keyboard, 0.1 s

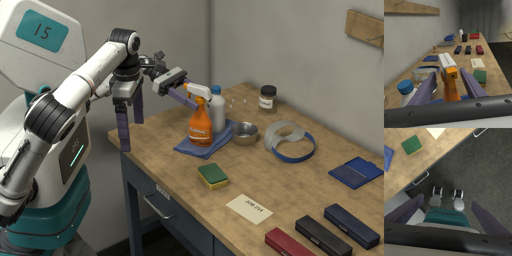R -176 797 1272, 0 100 0, -17 0 -99, 128. L 11 927 1664, 76 26 -59, -61 0 -79, 64. Camera 1981, -1 53 85, 100 2 0

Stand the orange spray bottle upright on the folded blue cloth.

L> a11 r3 w8
